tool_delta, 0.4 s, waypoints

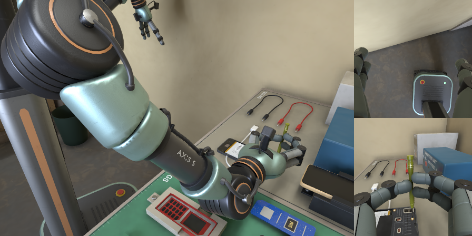R 246 314 437, 70 3 71, 71 -2 -70, 0, tips 0 -10 130, 12 6 131, -12 6 131. L -106 238 1104, 31 93 21, 55 0 -84, 126, tips 0 75 145, 12 -74 147, -12 -74 147. Base. Camera 398, 0 51 86, 100 0 0

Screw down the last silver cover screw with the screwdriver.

R498500501500501500500t500517489i500483487m500481481 L500500500 B500500500
